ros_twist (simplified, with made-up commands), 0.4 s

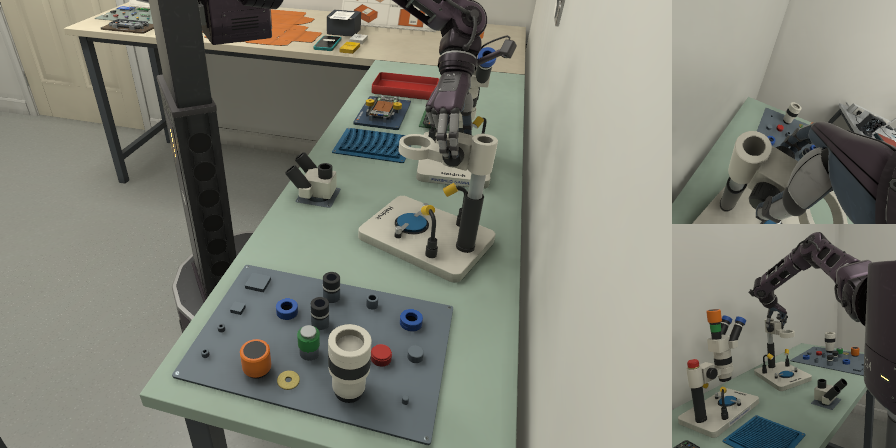R 250 -703 229, 14 -21 -97, -83 -56 0, 66, tips 12 0 105, 20 79 105, 5 79 105, -8 36 47, -19 35 42. Base. Camera -270 -1376 651, 32 74 -59, 92 -39 0

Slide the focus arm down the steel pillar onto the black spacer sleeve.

twist: {linear: {x: 0.001, y: 0.001, z: -0.019}, angular: {x: 0.00, y: 0.00, z: 0.00}}
gripper: {position: 0.051}
thumb: {thumb_x: 0.000, thumb_y: 0.000, thumb_z: 0.000}
index: {index_x: 0.000, index_y: 0.000, index_z: 0.000}
middle: {middle_x: 0.000, middle_y: 0.000, middle_z: 0.000}
ring: {ring_x: 0.000, ring_y: 0.000, ring_z: 0.000}
little: {little_x: 0.000, little_y: 0.000, little_z: 0.000}
cmd_vel: {linear: {x: 0.000, y: 0.000}, angular: {z: 0.000}}
